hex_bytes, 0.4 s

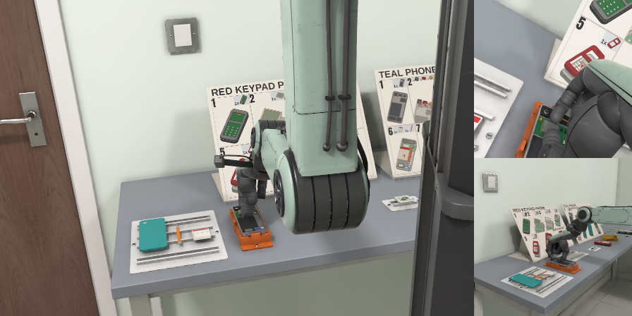R -15 523 984, -15 99 3, -8 -4 100, 3, tips 22 39 129, 24 69 131, 8 52 82, -13 50 73. Base. Camera 1350, -2 37 93, 100 6 0

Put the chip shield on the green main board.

800800800800800800F207FF7CA80E7FD83D812800800800800800800800800800
